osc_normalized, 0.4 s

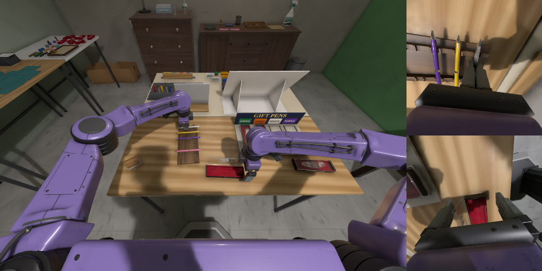R 385 -185 47, 0 0 -100, -100 2 0, 94. L 648 99 32, 14 1 -99, 99 7 14, 7. Base. Head 0 52. Camera 125 0 610, 62 0 -78, 0 -100 0

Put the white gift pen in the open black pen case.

[0.000, 0.000, 0.000, 0.000, 0.000, 0.000, -1.00, -0.056, -0.032, 0.269, 0.000, 0.000, 0.000, 1.00, 0.000, 0.000, 0.000, 0.000, 0.000]
